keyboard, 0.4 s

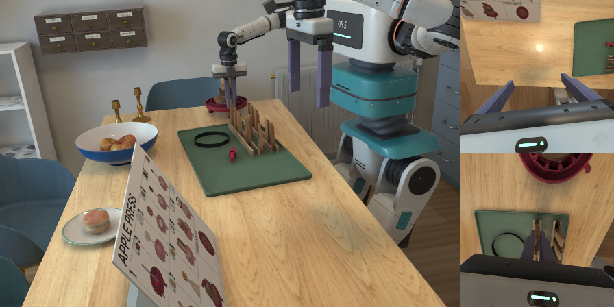R -28 533 1721, 0 100 0, 99 0 16, 12. L 158 284 971, 0 100 0, -30 0 95, 128. Base. Camera 640, -3 40 92, 100 6 0

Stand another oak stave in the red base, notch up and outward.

R> a37 r74 w40 q15 x12
